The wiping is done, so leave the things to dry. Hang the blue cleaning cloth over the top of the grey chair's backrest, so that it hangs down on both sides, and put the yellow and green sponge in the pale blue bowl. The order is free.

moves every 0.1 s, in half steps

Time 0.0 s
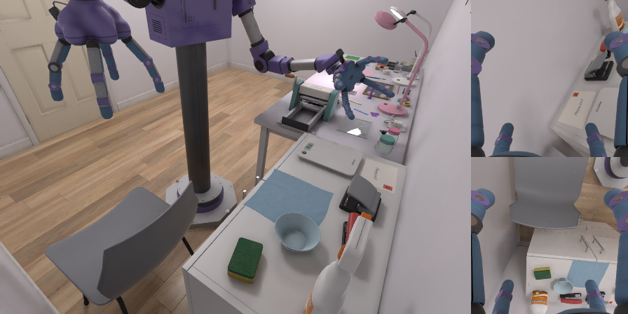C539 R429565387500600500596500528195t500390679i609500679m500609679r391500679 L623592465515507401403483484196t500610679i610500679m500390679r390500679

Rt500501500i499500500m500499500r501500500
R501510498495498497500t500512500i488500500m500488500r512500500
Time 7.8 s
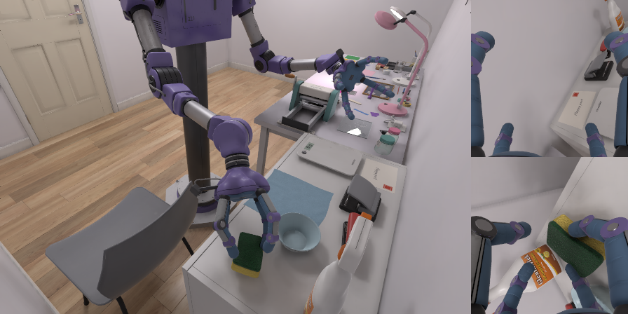C539 R511629329516558420572548550081t500450679i550500678m500551679r450500678 L623592465515507401403483484196t500610679i610500679m500390679r390500679

R526408511508484497500
R552422522517480497500
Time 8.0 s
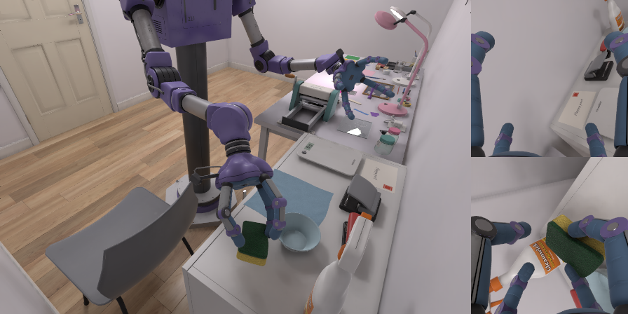C539 R515620330522561424570545556080t500450679i550500678m500550678r450500678 L623592465515507401403483484196t500610679i610500679m500390679r390500679

R574448531524478497500m502496499
R587478536529476497500i497503500
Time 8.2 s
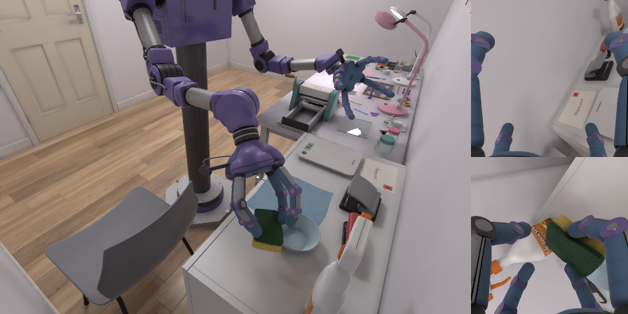C539 R523616334528567432565539565080t500450679i550500678m500550678r450500678 L624592465515507401403483484196t500610679i610500679m500390679r390500679

R592500540531476496500
R593506541531478496500m502496500
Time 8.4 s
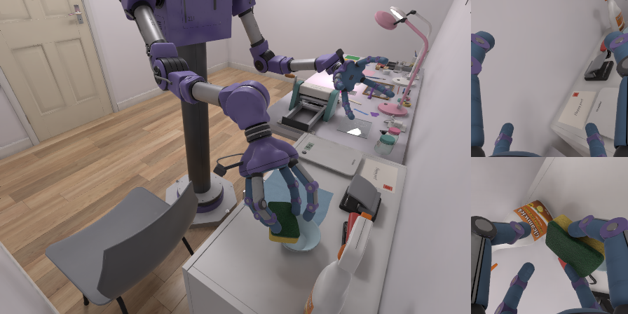C539 R533616339534574442560530574080t500450679i550500679m500550678r450500678 L623592465515507401403483484196t500610679i610500679m500390679r390500679

R583506536527480496500
R565506527521484498500
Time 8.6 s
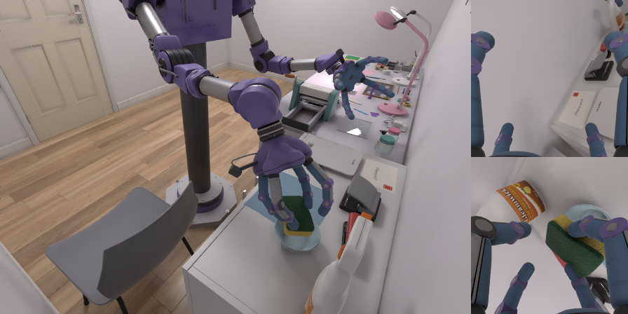C539 R542617343539578452555523581080t500450679i550500679m500550679r450500678 L624592465515507401403483484196t500610679i610500679m500390679r390500679

R540506518514490498500
R518502509507496499500
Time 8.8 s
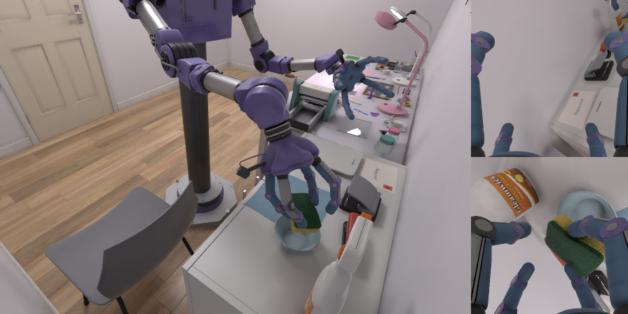C539 R545618345540580456552519583080t500450679i550500679m500550679r450500678 L624592465515507401403483484196t500610679i610500679m500390679r390500679

Rm502497499
hold
hold
